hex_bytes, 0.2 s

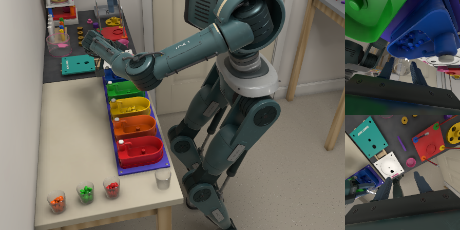R -235 592 1419, 0 100 0, 7 0 100, 60. L -153 730 1206, 51 71 49, -69 0 73, 43. Base. Camera 801, 0 63 78, 100 0 0

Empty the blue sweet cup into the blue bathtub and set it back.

80080080080080080074B7B37D57A881B9A7810A13800800800
